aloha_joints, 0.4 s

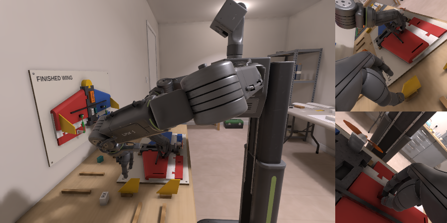R joints 82 1 -113 74 127 -77 -112, 372 57 49, -2 -1 -100, -100 9 2, 9, tips 13 27 105, 20 47 106, 5 49 105, -8 35 50, -18 34 45. L joints 91 64 -112 92 130 -56 -82, 470 280 104, 0 -1 -100, 0 100 -1, 25, tips 13 -13 104, 13 -65 106, 5 -36 62, -9 -34 55, -18 -33 50. Torso joints 789. Base. Camera 286 770 426, 8 -97 -23, -100 -8 -3
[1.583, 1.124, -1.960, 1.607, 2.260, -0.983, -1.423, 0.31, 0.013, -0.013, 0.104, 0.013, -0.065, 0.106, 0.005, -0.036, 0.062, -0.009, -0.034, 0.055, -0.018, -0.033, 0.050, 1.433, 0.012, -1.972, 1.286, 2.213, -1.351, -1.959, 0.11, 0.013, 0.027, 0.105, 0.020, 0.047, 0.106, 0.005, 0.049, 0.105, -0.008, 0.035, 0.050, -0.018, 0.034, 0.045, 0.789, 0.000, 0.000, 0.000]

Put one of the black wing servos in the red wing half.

[1.582, 1.124, -1.959, 1.606, 2.261, -0.983, -1.424, 0.31, 0.013, -0.013, 0.104, 0.013, -0.065, 0.106, 0.005, -0.037, 0.062, -0.009, -0.034, 0.056, -0.018, -0.033, 0.050, 1.443, -0.004, -2.007, 1.270, 2.242, -1.330, -1.979, 0.00, 0.014, 0.034, 0.103, 0.019, 0.043, 0.104, 0.005, 0.047, 0.104, -0.008, 0.035, 0.050, -0.018, 0.034, 0.046, 0.789, 0.000, 0.000, 0.000]
